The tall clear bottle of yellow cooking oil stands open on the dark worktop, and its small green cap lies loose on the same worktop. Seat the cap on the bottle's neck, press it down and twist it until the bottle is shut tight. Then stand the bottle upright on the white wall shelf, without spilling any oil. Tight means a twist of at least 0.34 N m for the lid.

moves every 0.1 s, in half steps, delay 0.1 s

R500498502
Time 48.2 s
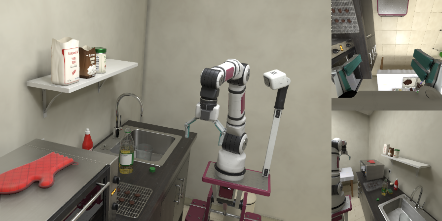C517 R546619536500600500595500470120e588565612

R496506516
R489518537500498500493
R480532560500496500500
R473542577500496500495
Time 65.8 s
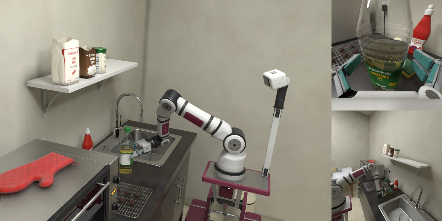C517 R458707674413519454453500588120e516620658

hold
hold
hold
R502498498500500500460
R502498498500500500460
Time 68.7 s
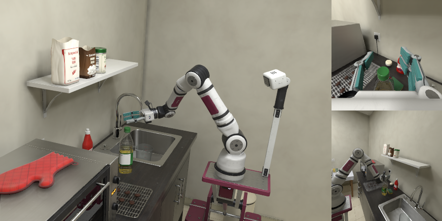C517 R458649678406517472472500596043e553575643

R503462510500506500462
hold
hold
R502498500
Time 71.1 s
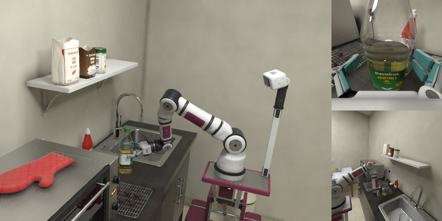C517 R458707673404517476476500597120e515618650

hold
hold
R504496501500500500460
R504496501500500500460
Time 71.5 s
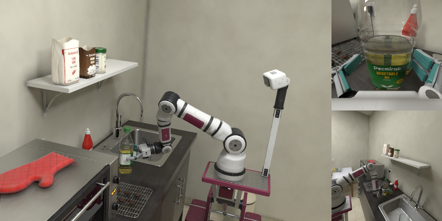C517 R457708674404517476476500597120e515618650

R502496500500500500460
R500496498500500500460
R502498498500500500460
R502498498500500500490
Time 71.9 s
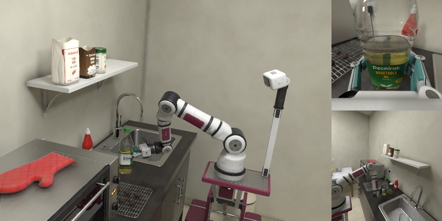C517 R458708674404517476476500597078e515618650

R502498498500500500490
R502498498500500500490
hold
hold
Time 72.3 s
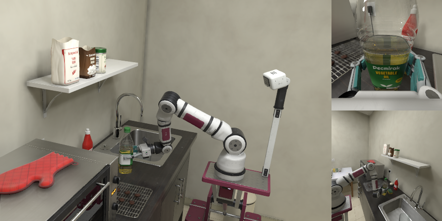C517 R458708674404517476476500597078e515618650

hold
hold
hold
R502472498
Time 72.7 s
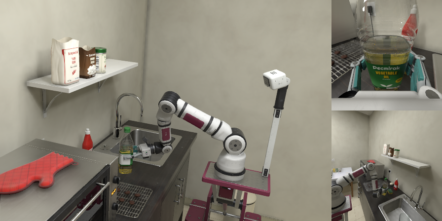C517 R458708674404517476476500597078e515618650

R502442498500502500500
R500408502500504502500
R500390502500506502500e552412473
R500384502500506502500e561410468
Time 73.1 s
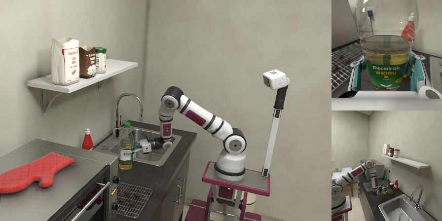C517 R458695673404518478478500598078e523603646

R502388500500506502500
R502388502500506502500
R503386506500506502500
R504390513500508502500
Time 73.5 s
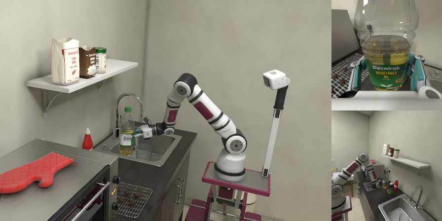C517 R457674674403518482482500598078e535589642

R504388515500508502500
R505388521502508502500
R504392527502510502500
R506396533500512502500
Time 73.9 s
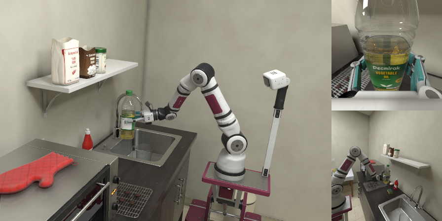C517 R458648678402518489489500599078e559571639

R507396535500512502500
R510396542500512502500
R508398542500512502500
R508400544500512502500
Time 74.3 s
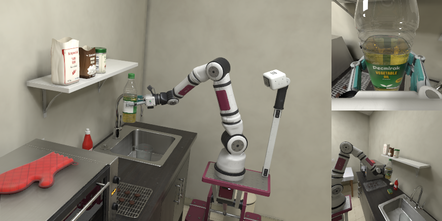C517 R459627686402518498498500600078e576565640

R508400544500512502500
R510398546500512502500
R510398546500512502500
R510398546502512502500
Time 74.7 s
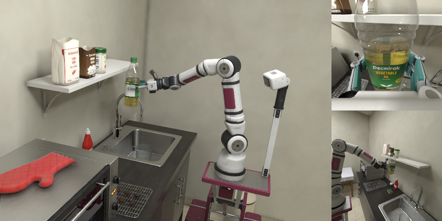C517 R461606696402518507508501600078e586562641

R508398544502512502500
R508396545500512502500
R508400545500512502500
R510400544500512502500
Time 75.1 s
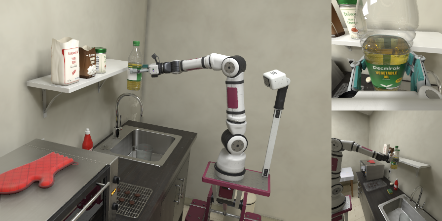C517 R462585706403518516516500599078e590562642

R510396546500512502500
R508400544500512502500
R508404542501512504500
R508424531501508504500
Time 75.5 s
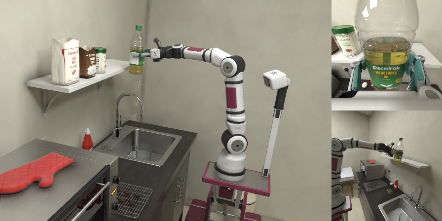C517 R464564716405518525525500597078e586563643

R507442523500506502500
R503470510
hold
R502494500
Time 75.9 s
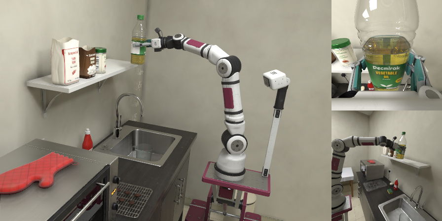C517 R465555720406518528529500596078e583563643

hold
R500494500
R483494506
R462494513
